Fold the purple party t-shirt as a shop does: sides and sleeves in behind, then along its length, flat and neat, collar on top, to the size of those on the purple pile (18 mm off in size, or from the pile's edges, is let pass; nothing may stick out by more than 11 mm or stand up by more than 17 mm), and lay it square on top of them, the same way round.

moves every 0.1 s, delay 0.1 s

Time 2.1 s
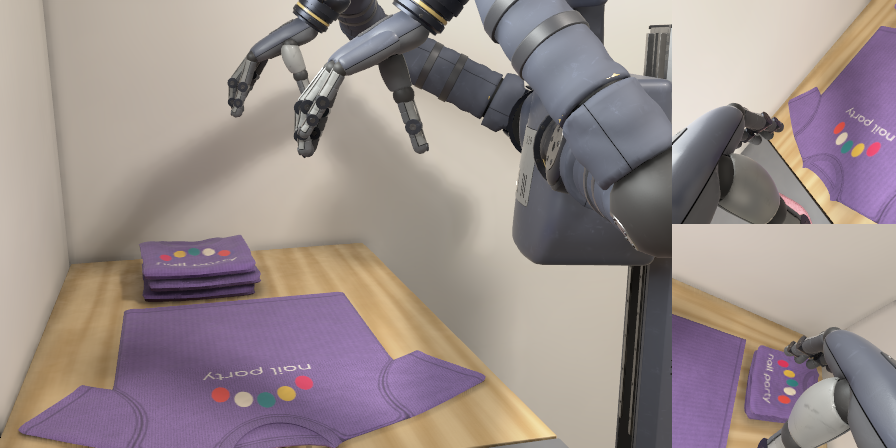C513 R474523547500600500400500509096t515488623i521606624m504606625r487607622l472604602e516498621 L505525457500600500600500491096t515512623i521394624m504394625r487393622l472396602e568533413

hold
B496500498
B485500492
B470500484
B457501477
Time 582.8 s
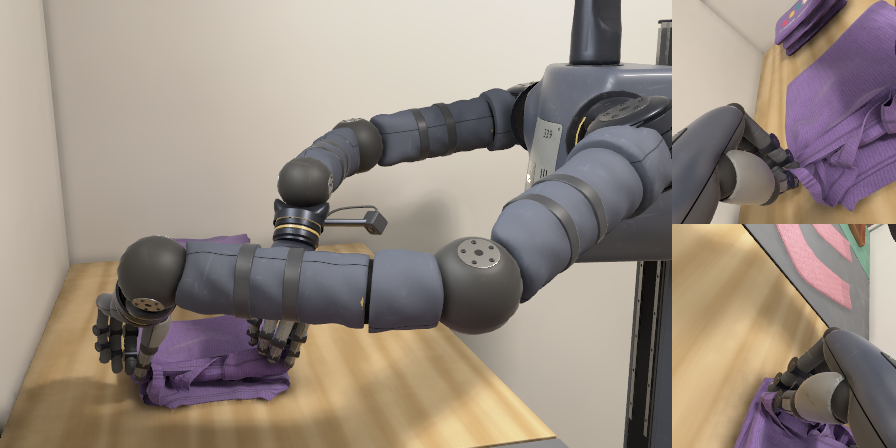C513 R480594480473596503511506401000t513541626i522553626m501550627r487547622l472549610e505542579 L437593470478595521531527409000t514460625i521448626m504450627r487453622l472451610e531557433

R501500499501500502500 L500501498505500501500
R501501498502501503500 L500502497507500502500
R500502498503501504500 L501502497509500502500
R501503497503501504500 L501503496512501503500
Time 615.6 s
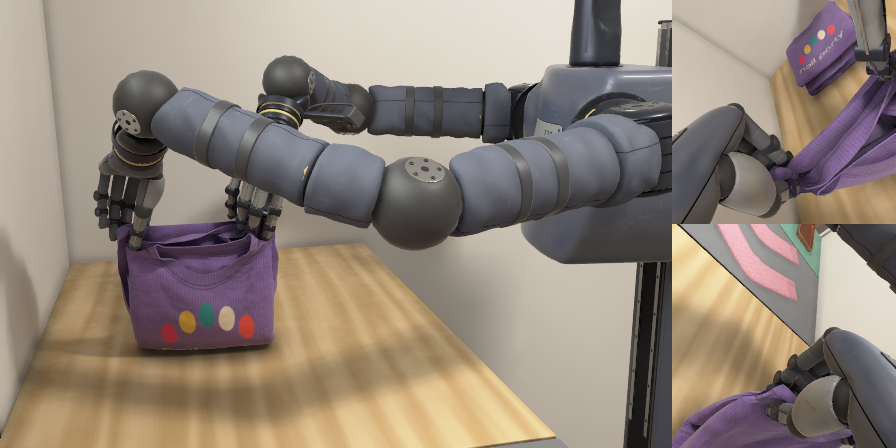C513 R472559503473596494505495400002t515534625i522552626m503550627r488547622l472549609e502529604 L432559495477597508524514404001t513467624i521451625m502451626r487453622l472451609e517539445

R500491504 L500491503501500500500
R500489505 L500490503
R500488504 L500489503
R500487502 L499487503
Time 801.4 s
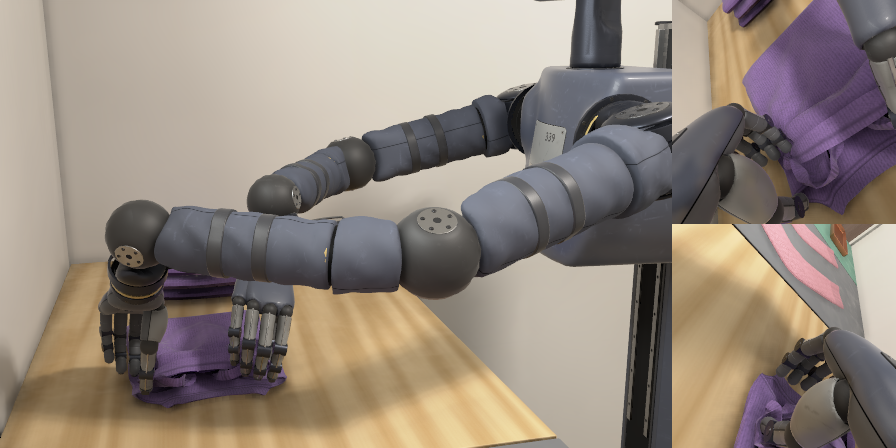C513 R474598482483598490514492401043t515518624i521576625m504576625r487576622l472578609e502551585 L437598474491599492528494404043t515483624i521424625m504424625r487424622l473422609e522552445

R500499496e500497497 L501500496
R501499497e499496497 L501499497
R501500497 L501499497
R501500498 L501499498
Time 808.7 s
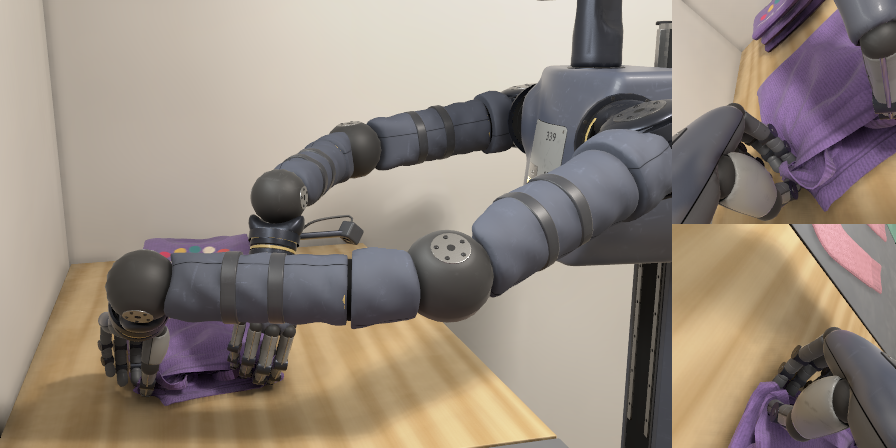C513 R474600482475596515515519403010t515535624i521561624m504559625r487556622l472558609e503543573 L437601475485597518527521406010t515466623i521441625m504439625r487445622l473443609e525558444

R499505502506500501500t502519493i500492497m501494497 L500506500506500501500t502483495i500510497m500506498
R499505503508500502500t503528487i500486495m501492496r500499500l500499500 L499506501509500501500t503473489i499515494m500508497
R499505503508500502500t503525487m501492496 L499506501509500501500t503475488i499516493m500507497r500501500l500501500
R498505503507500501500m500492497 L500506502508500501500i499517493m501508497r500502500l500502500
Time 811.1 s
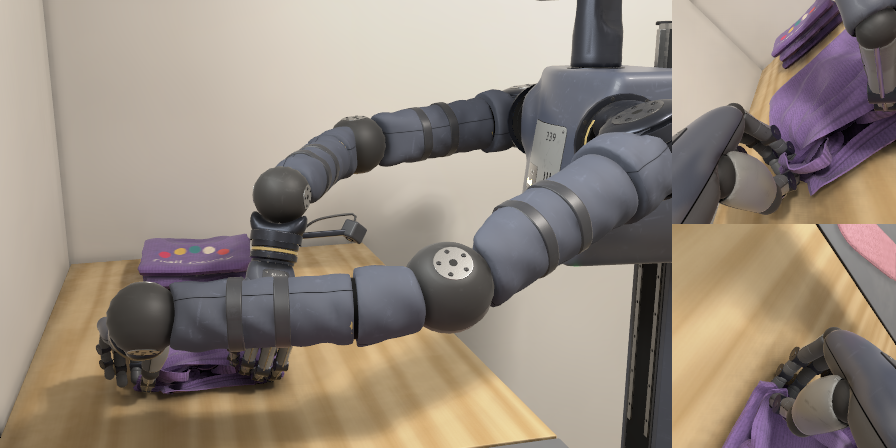C513 R474600484472592528514532406000t516542622i522558625m504553624r487552622l472554609e505540567 L437601476481592534526538411001t517459623i524443626m505444625r487451622l472449609e526561445

R500492501499500500500t502518492i498488496m501495498 L501492501
R500491501t501510496i499492497m501497499 L500491501499500499500m500511496
R499492501499500500500t501510497i499492497 L500490500i491514494m500510496r500501500l500501500
R499491501498500499500 L500490500498501500500t505476488
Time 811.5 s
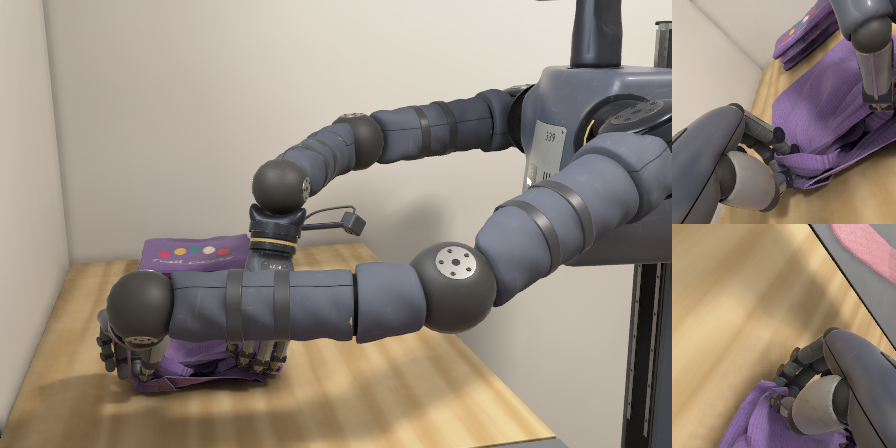C513 R473597484473592527513532406000t516542622i521559625m504553624r487551622l472553609e504539568 L437598476483593533527536411000t514456622i528449625m505445625r487451622l472449609e526560444

R500491501 L500490500498500500500i493515493
R501490501498500500500 L500490501498500500500t507476488i497518491m501511495r500501500
R501491501498500500500 L500491501498500499500i499519491l500501500
R500492501 L500492501498500499500
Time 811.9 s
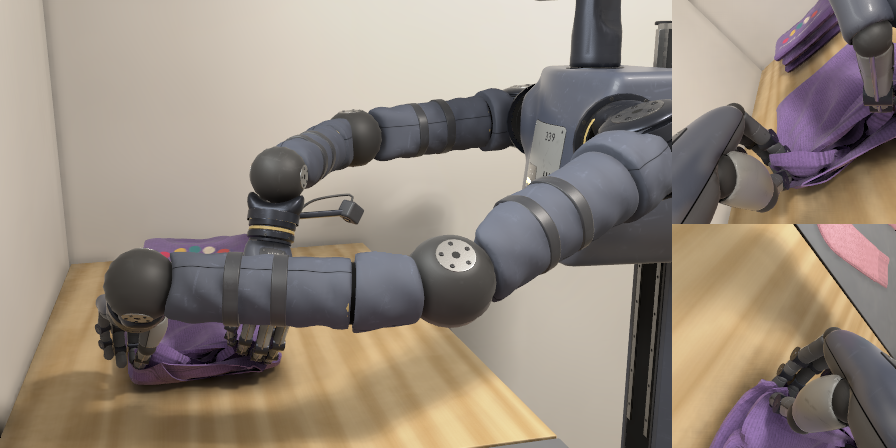C513 R473593484473593525514529405000t516543623i521559625m504553625r487551622l472553609e504537570 L437594476483594530527534410000t509455621i519446626m503443626r487452622l472450609e526559443

R500493501499500499500 L500493502
R500495500 L500495501499500500500
R500497500499500500500 L500496500
L500498500
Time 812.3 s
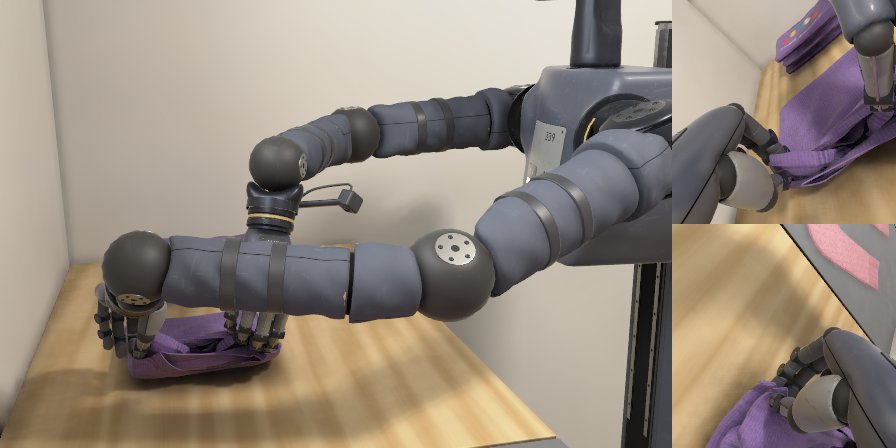C513 R473590485474594523514527405000t516543623i521559625m504553625r487551622l472553609e503536571 L437591477484595528527531409000t509455621i519446626m503443626r487453622l472451610e526557442

R500499501
hold
hold
hold
R500498500 L500498501
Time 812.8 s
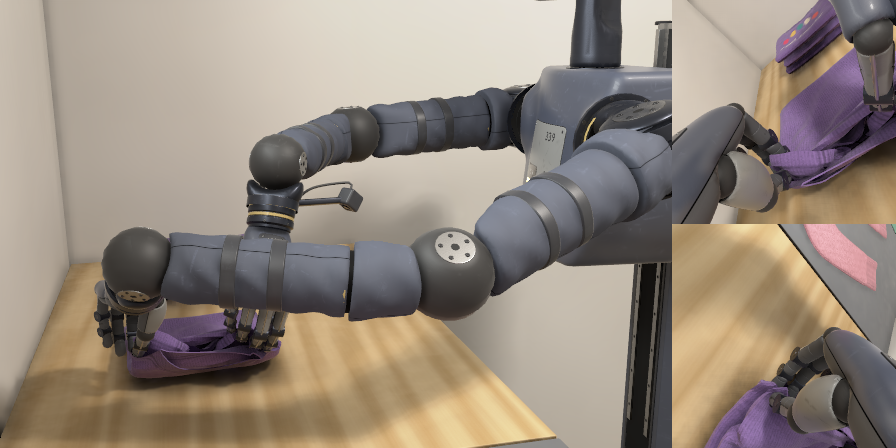C513 R473590485474594522514527405000t516543623i521559625m504553625r487551622l472553609e503536572 L437590477484595528527531409000t509455621i519446626m503443626r487453622l472451609e526557442

R500495501 L500494501499500500500
R500491502499500500500 L500490502
R500488503 L500487503499500501500
R500485504499500500500 L499485504498500501500
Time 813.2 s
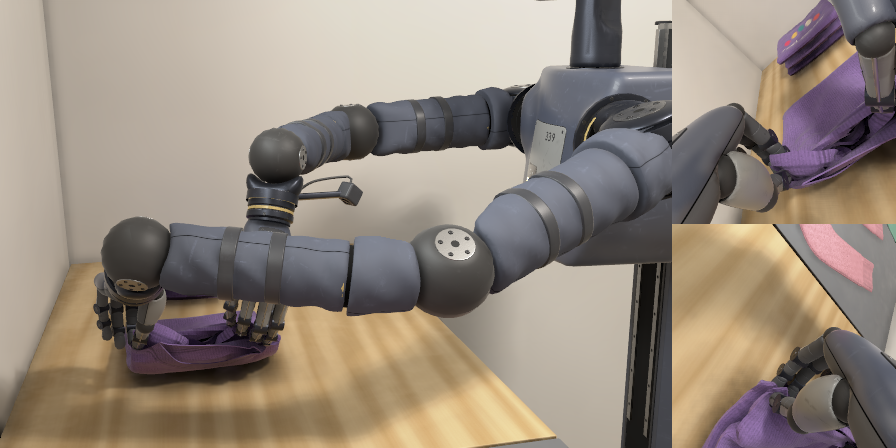C513 R473587485474594522514526404000t516543623i521559625m504553625r487551622l472553609e503535572 L437587477484595527527531409000t509455621i519446626m503443626r487453622l472451609e525556442

R499484504498500499500 L499484504
R499484505 L499483506498500500500
R499484506499500500500 L498483506498500500500
R499483506499500500500e498489508 L499483506498500501500e497496502
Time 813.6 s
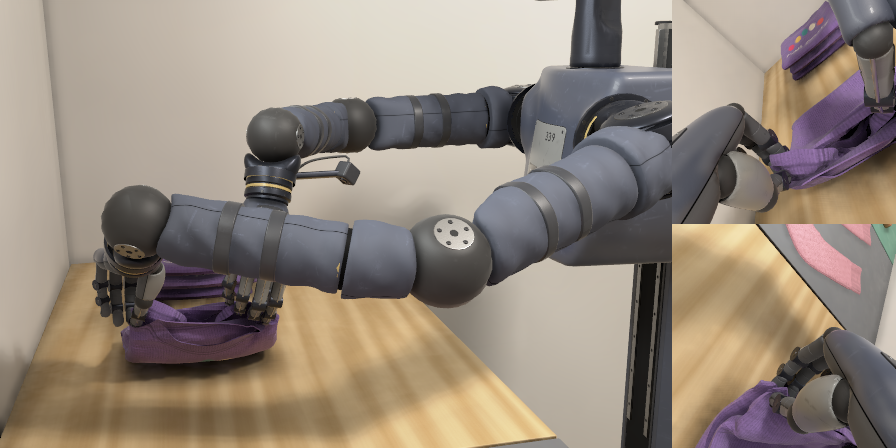C513 R473580487475595520514524404000t516543623i521559625m504553625r487551622l472553609e502533575 L436580479483596524527528408000t509455621i519446626m503443626r487453622l472451609e525553442

R499484506 L499483506e497491499
R500484506499500499500 L499484507499500500500
R499484507 L498483507499499500500
R498484509499501500500e499490511 L498484509499500500500
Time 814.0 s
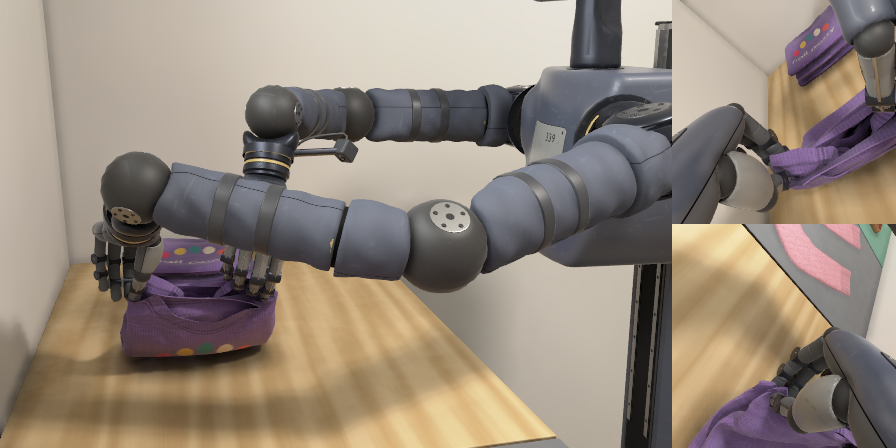C513 R472573489475595518514522404000t516543623i521559625m504553625r487551622l472553609e501529578 L435573482483596522527526407000t509455621i519446626m503443626r487453622l472451609e523549442

R498484509499500500500e499488510 L498484509499500501500
R499484509499500500500e499491509 L499484509
R499485509499500500500e499493509 L499485509499500500500
R498485510499500500500e499493509 L498485510498500500500
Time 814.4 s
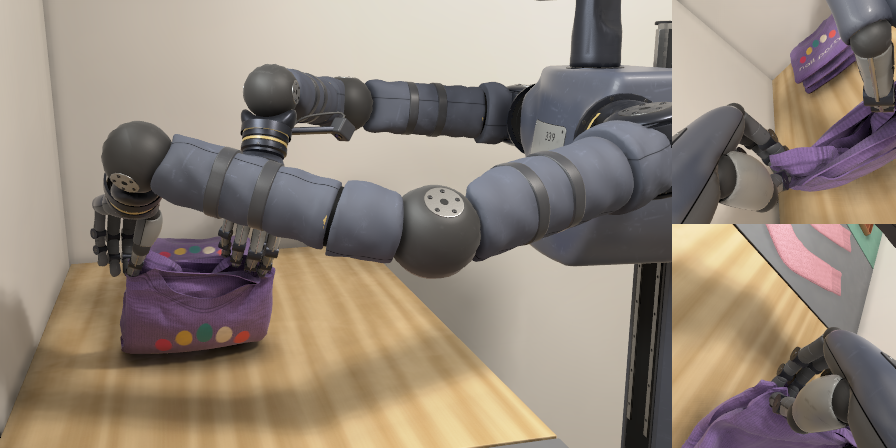C513 R471567493475595517514521403000t516543623i521559625m504553625r487551622l472553609e501525582 L435567485482596521527525407000t509455621i519446626m503443626r487453622l472451609e522546443

R497485511499500499500e500493511 L498485511
R498486511499500499500 L499485511499500501500
R498486510499500500500 L499486510
R499486510499500500500 L498486510499500501500
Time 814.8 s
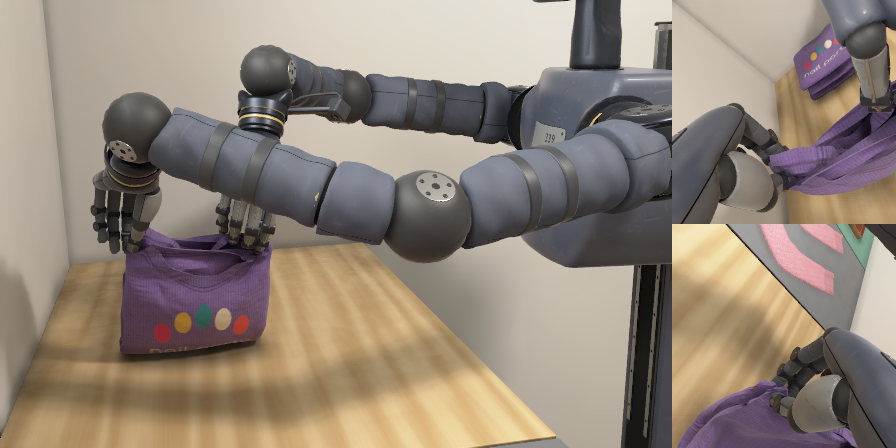C513 R470560498475596515514519403000t516543623i521559625m504553625r487551622l472553609e500522586 L434560490482596519527523407000t509455621i519446626m503443626r487453622l472451609e520543445

R498486511 L498487511
R497487513499500499500 L498487513498499501500
R498487513 L498487513
R498487513499500500500 L498487513499500501500
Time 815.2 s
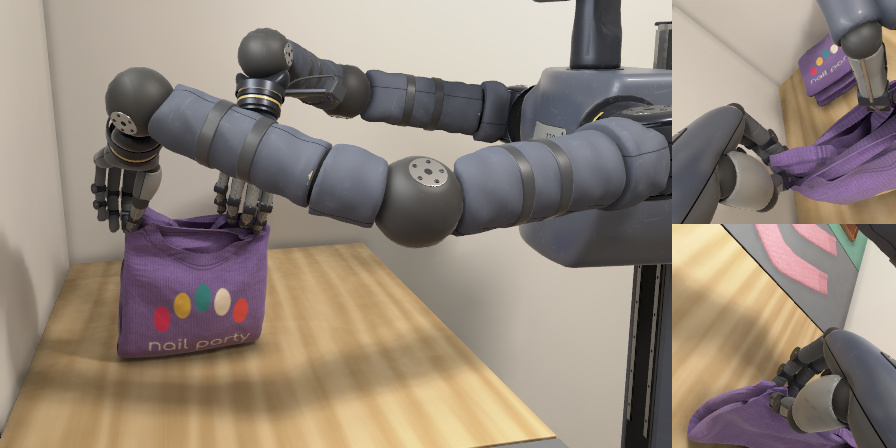C513 R469555502476596514514518403000t516543623i521559625m504553625r487551622l472553609e500520591 L433555494481597517527522406000t509455621i519446626m503443626r487453622l472451609e518539448

R498488513499500500500 L498488513499500501500
R497489513499500500500 L497488513498500501500
R497488513499500500500 L497488514
R497489514499500500500 L497489514499500501500
